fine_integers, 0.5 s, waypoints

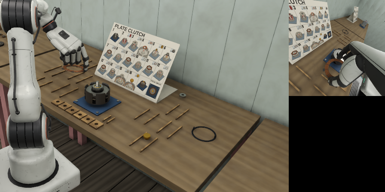R 462 316 155, 19 9 -98, 33 -94 -2, 58, tips 22 14 177, 21 123 178, 9 64 90, -14 61 80, -31 59 73. Base. Camera -298 -812 802, 64 57 -51, 70 -71 7
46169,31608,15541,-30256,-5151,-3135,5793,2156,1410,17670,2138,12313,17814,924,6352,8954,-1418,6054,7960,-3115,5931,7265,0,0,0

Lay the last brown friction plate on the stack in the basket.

48744,19214,15029,-30779,-1891,-4641,4328,2185,2683,17579,2194,11116,17813,921,6325,8999,-1449,5933,8038,-3061,5927,7274,5,19,1
